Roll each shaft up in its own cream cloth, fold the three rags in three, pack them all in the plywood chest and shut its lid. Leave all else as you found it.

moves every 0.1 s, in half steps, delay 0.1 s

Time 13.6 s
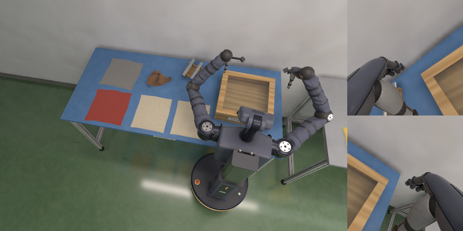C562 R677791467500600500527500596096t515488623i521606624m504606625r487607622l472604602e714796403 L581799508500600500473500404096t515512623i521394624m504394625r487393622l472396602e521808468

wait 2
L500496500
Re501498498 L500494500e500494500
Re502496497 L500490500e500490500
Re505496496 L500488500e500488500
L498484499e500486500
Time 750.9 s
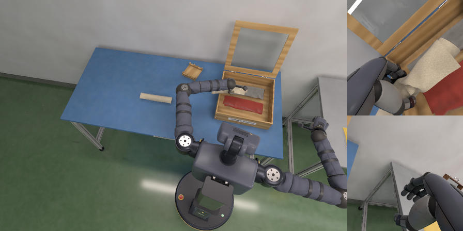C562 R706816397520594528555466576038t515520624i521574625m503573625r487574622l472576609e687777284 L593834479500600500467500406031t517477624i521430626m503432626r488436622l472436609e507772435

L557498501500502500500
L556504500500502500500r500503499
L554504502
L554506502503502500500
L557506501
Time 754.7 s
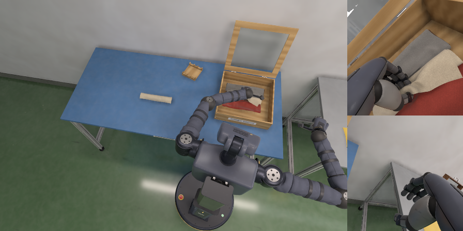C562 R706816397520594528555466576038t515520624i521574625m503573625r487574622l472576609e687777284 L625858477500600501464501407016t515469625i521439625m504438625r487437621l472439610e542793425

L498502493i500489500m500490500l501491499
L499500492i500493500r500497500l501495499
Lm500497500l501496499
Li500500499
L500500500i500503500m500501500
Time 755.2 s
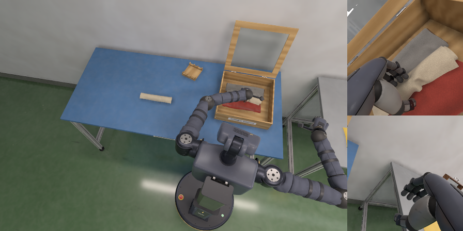C562 R706816397520594528555466576038t515520624i521574625m503573625r487574622l472576609e687777284 L625858475500600500464500407044t515481625i521422625m504422625r487425621l473424609e541793426

hold
Li500503501m499502500
Li500502500m499502499
Lm500503500
hold
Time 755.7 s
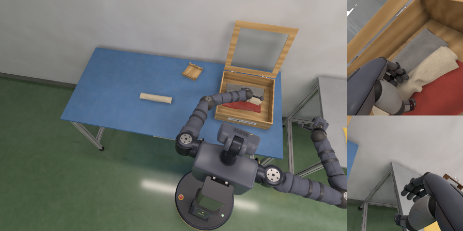C562 R706816397520594528555466576038t515520624i521574625m503573625r487574622l472576609e687777284 L625858475500600500464500407042t515481625i521425625m503424625r487425621l473423609e541793426

Li500501500
L498502499
hold
hold
L498494499
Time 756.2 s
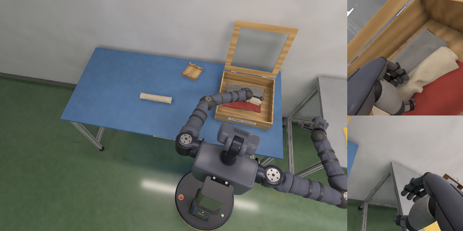C562 R706816397520594528555466576038t515520624i521574625m503573625r487574622l472576609e687777284 L625858475500600500464500407040t515481625i521426625m504425625r487425621l473423609e540793426

L498486496
L498482496
L498480496
L498480496i500499500
L497480498
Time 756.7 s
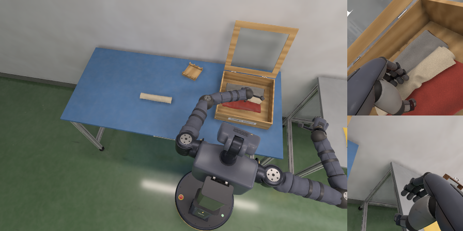C562 R706816397520594528555466576038t515520624i521574625m503573625r487574622l472576609e687777284 L625854473500600500464500407040t515481625i521426625m504426625r487425621l473423609e539791427

L498482496
L496482495
L495482496
L497482498
L498488499
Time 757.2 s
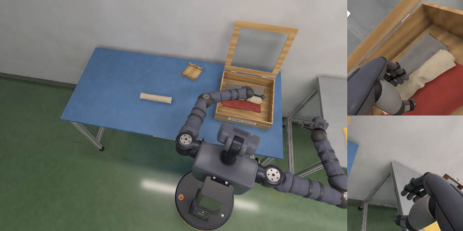C562 R706816397520594528555466576038t515520624i521574625m503573625r487574622l472576609e687777284 L624850473500600500464500407041t515481625i521425625m504426625r487425621l473423609e537789429

hold
hold
R473504522498500503500t500496500i500504500m501504500r500504500l500504500 L493486499498504499500t500504500i500496500m500496500r500496500l500496500e487486507
R447508542498498506500t500488500i500512500m501513500r500512500l500512500 L484470498498508496500t500512500i500488500m500487500r500488500l500487500
R434510552497498508500t500480500i500520500m500519500r501516500l501515499 L477464500498508496500t500520500i500480500m500480500r500483501l500481498
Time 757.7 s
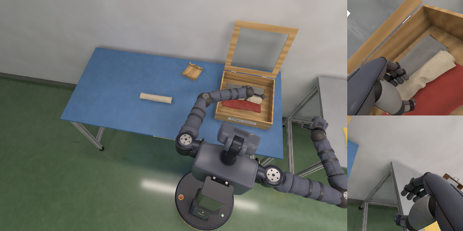C562 R702816400518594527555467576042t515518624i521576625m504575625r487576622l472578609e689777289 L623846472501600500462500408044t515483625i521423625m504424625r487423622l473421609e534786430

R437510552497498508500t500477500i500519500m500522500r501518500l501517496 L476466502496510495500t500522500i500479500m500478500r500482500l500482495
R438510551497498508500i500513500m500516500r500515499 L476468499496510495500r500486499
R438512548497498508500i500508500r500511499 L471472498498510496500r500491499
R436512546497498508500 L468476498496510495500
R434510545498498509500r500502500e502492565 L464478500496512495500
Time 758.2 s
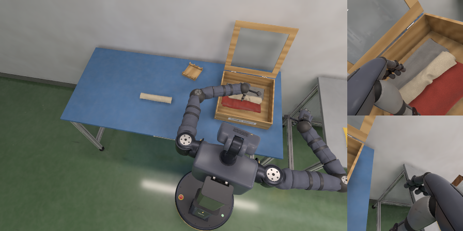C562 R686819412512596525556473578091t515493625i521598626m504600625r488599621l473597606e691776303 L617838472504600498455500411092t515507625i521400625m504400626r487401621l472400605e524783433

R431510543498498509500e500492566 L460484502495512496500
R431510537498500509500e498492562 L459488501495512496500
R429512533497498510500e495498562 L460492499496512495500e449500506
R428512530497498510500e493502561 L460494499496510495500e451496505
R428514530497498510500e489504563 L459494501494510495500
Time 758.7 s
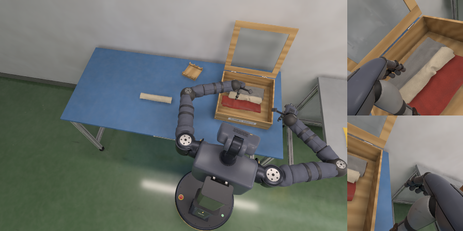C562 R665823423502598522557481580092t515493625i521600626m504600625r488601621l473598605e690775324 L606834471509599494444500417092t515507625i521400625m504400625r487400621l472400604e507782436

R427512532498498509500e488500561 L459496501494510495500
R427512532498498509500 L460496502496510495500
R428512530499498512500 L459496501496512495500
R428512530499498512500 L459494501496512495500
R427510529498498509500 L460496499495510496500
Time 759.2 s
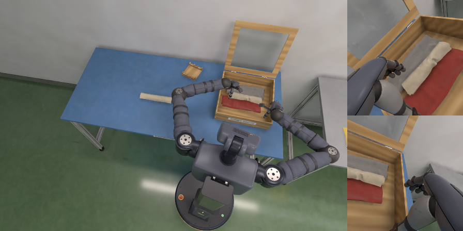C562 R645826431492598520557488581092t515493625i521600626m504600625r488601621l473598605e685776341 L594833471513598489436500423092t515507625i521400625m504400625r487400621l472400604e493783435

R425510525498498509500e475506559 L458498498495510496500
R424512522498498509500e474504556 L458500498495512496500
R424510519499498507500e471506554 L460500496496512495500
R424510517499498507500e471506551 L460500496495512496500
R424508517501498508500 L460500496494512495500
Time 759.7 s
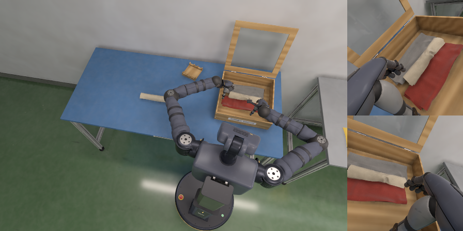C562 R623829437484597518557494582092t515493625i521600626m504600625r488601621l473598605e677778356 L583832470516597484428500431092t515507625i521400625m504400625r487400621l472400604e482785432

R422510515501500508500 L461502495494514495500
R422510515499500507500 L461502495495514496500
R422508515499498507500e456506550 L461502495495512496500
R424510517499498507500 L459504494494512495500
R428508515499498507500 L462502493495512496500
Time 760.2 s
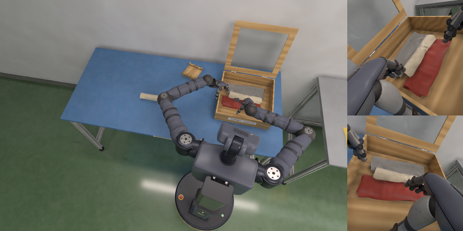C562 R604832441478596517556498583092t515493625i521600626m504600625r488601621l473598605e668780367 L574833469517596478421500439092t515507625i521400625m504400625r487400621l472400604e474786429

R455506508 L477502497497508498500
R486502502500500503500
hold
hold
hold
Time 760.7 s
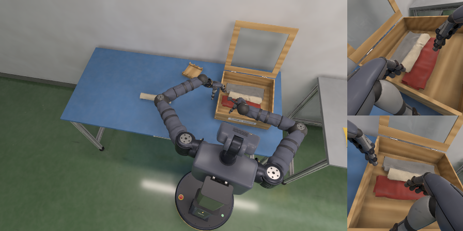C562 R594833443474595517556500583092t515493625i521600626m504600625r488601621l473598605e662783373 L569833468518595474417500444092t515507625i521400625m504400625r487400621l472400604e470788427

hold
B500500503
B501500509
B501500517
B501500524
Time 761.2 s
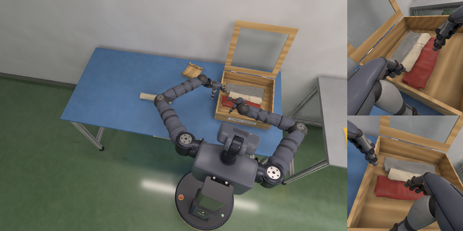C562 R592833443474595517555500584092t515493625i521600626m504600625r488601621l473598605e662783374 L567833468518595474418500443092t515507625i521400625m504400625r487400621l472400604e469788427

B502500530
L496498499 B503500535
R497500500 B503500541
B503500547
L497500500 B504500553
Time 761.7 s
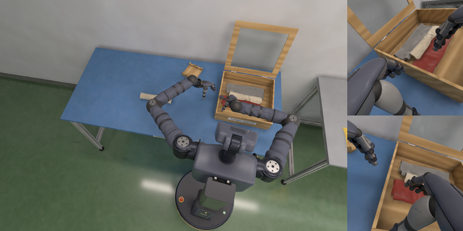C562 R575833449472595513543500590092t515493625i521600626m504600625r488601621l473598605e651783392 L546833470522595477427500432092t515507625i521400625m504400625r487400621l472400604e453788414

B504500558
B504500562
B505500566
B505500571
B505500575
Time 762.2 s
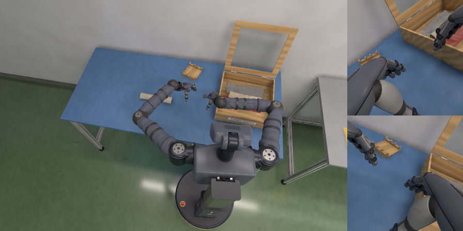C562 R543833454470595506520500598092t515493625i521600626m504600625r488601621l473598605e630783417 L511833467526595483444500417092t515507625i521400625m504400625r487400621l472400604e433788390

B505500577
R498498499 B506500579
R498498499 B506500582
B506500583
B506500584
